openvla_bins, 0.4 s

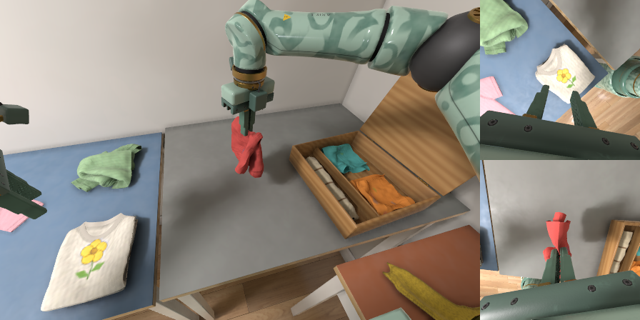R 17 -78 483, -2 70 72, 82 -40 41, 4. L -364 73 333, 5 64 77, 70 52 -48, 39. Base. Head -14 46. Camera 503, 0 -70 -72

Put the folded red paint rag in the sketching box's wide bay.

173 128 122 130 101 97 0 128 128 128 128 128 128 91 128 128 128 128 128
